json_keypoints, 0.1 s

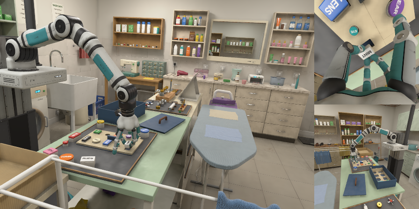R 706 -40 57, 0 13 -99, 100 5 1, 22, tips 0 -20 146, 90 -30 145, 10 16 145, -9 16 145, -91 -30 144. Base. Camera 1086 -906 519, -27 92 -27, 95 30 7
{"arm": {"points": [705.7, -55.3, 175.9, 685.1, -40.9, 56.7, 726.7, -39.0, 57.0], "thumb": [0.0, -19.8, 146.2], "index": [90.2, -29.6, 144.7], "middle": [9.8, 15.7, 145.1], "ring": [-9.3, 15.8, 145.2], "little": [-90.6, -29.8, 144.3]}, "base": [0.0, 0.0, 0.000]}

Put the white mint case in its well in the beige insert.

{"arm": {"points": [703.2, -48.3, 172.7, 689.5, -32.7, 53.8, 716.3, -32.0, 53.8], "thumb": [0.0, -4.6, 138.0], "index": [88.7, -28.5, 145.3], "middle": [8.6, 4.8, 140.1], "ring": [-8.2, 4.8, 140.3], "little": [-89.5, -29.1, 145.6]}, "base": [0.0, -0.1, 0.000]}
